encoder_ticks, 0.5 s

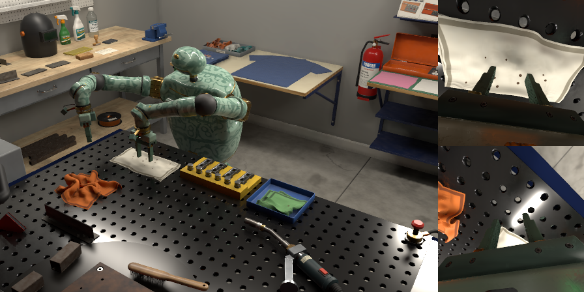R joints 121 47 -91 88 -114 114 -134, 589 -255 101, 3 13 -99, -65 -75 -12, 44. L joints 132 7 -111 94 140 -86 102, 497 -12 39, 0 0 -100, -2 -100 0, 58. Torso joints 172. Base. Camera 1786 1235 1026, -74 -49 -47, -56 83 1
3423,2581,1016,3048,750,3349,518,44,3549,2133,788,3114,3641,1066,3206,58,172,0,0,2048

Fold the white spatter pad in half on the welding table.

3480,2527,955,3019,701,3432,538,44,3530,2129,777,3116,3615,1087,3215,58,172,0,0,2048
